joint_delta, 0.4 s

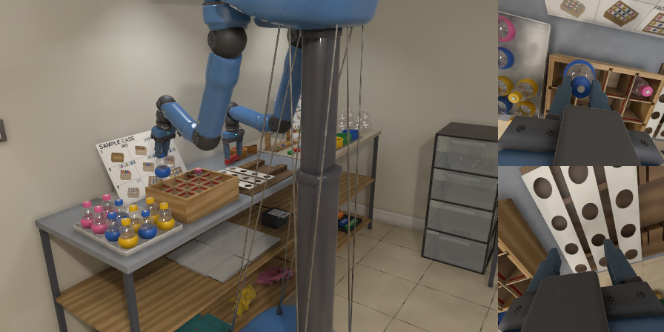R joints 10 12 87 0 -99 0, 505 -292 151, 0 0 -100, -17 -98 0, 68. L joints -17 20 90 -5 -96 16, 588 83 240, 26 1 -97, 0 -100 -1, 29. Torso joints 845. Base. Camera -754 1197 740, 58 -75 -32, -79 -61 -3

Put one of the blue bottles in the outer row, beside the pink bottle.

L389531448476510607498 B500500500
